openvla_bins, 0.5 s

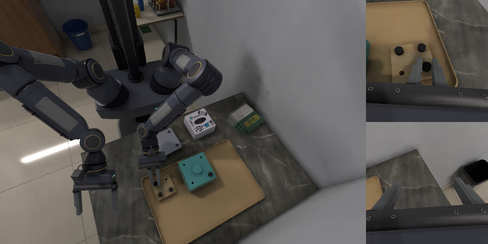R -273 277 576, 2 100 8, -100 2 -7, 99. L -115 252 755, 12 99 8, -98 13 -13, 16. Base. Camera 818, 5 -51 -86

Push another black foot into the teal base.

128 128 128 128 128 128 229 171 112 98 128 128 128 1 128 128 128
